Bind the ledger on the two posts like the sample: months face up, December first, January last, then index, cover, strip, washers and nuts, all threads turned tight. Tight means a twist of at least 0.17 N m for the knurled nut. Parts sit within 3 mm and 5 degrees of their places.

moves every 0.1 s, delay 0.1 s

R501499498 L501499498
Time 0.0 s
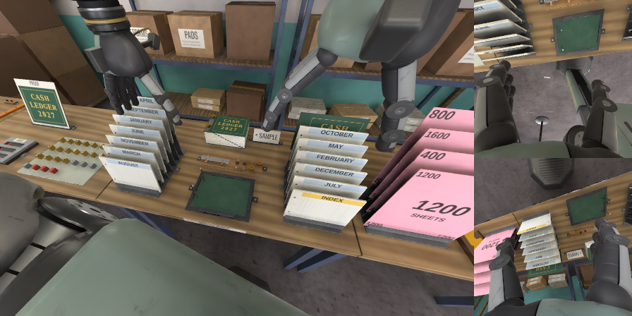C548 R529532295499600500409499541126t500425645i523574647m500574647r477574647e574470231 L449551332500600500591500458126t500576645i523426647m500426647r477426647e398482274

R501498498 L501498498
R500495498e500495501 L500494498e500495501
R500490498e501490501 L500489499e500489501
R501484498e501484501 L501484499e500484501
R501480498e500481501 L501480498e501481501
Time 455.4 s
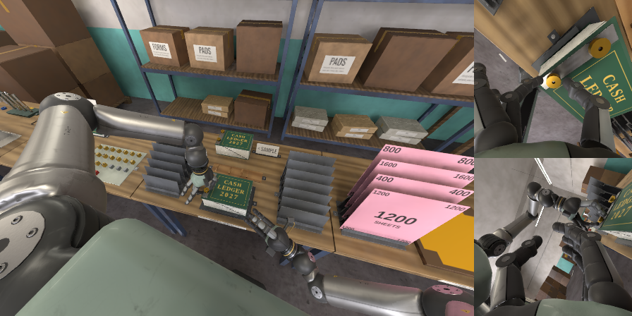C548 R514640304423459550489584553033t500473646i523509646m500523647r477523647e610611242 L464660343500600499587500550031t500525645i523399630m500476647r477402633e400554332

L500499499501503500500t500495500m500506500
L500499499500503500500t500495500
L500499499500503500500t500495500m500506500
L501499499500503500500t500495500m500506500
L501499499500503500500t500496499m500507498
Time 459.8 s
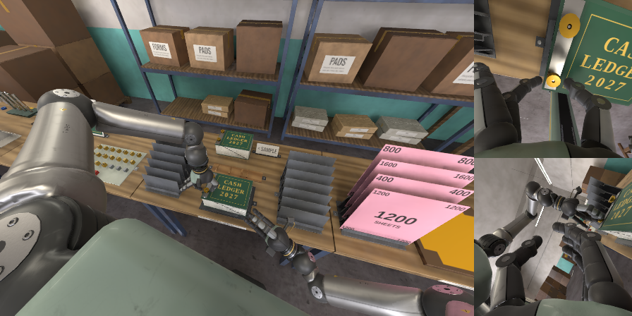C548 R514640304423459550489584553033t500473646i523509646m500523647r477523647e610611242 L464659344500600500600500491034t500527645i523401632m500475646r477397629e400552332

L505490516500489500500i500496496
L508494523500485500500i500497498e511496507
L509498527500482500500e514497509
L508499528500481500500i500496497e517498509
L507501525501483500500i500498498
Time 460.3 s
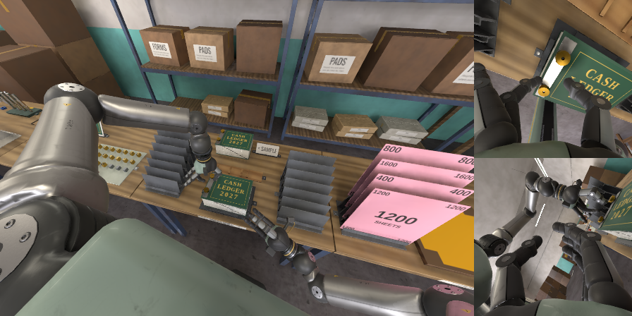C548 R514640304423459550489584553033t500473646i523509646m500523647r477523647e610611242 L467655356500600499599500517034t500527645i523399630m500475646r477397629e404550334

L505506517501488500500
L503510510500493500500
L502510504500497500500i500498498
L501507500
L500503498
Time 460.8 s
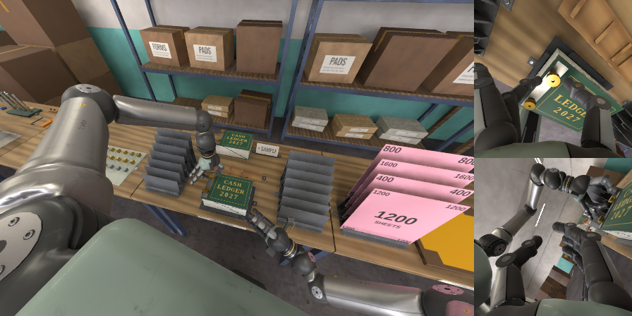C548 R514640304423459550489584553033t500473646i523509646m500523647r477523647e610611242 L469660363500600499595500532034t500527645i523399631m500475646r477397629e410551337

hold
hold
hold
L500499499501501500500t500499500i500498498m500501500
L500499499500502500500t500496500m500504500
L500499499500503500500
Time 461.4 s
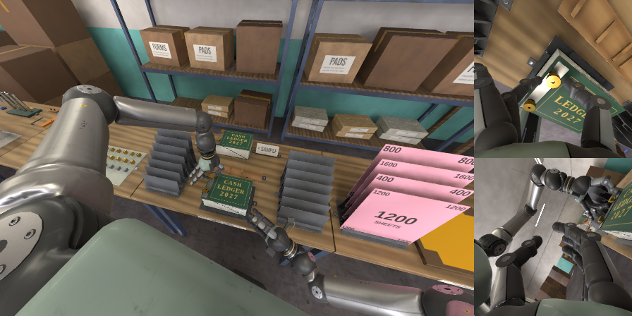C548 R514640304423459550489584553033t500473646i523509646m500523647r477523647e610611242 L469660363500600500595500532034t500527645i523399631m500475646r477397629e410552337

L500498499500503500500t500496500i500498498m500504500
L500498499500503500500t500496500m500504500
L500499499500503500500t500496500m500504500
L500499499500503500500t500496500m500504500
L500499499500506500500t500499500m500504500
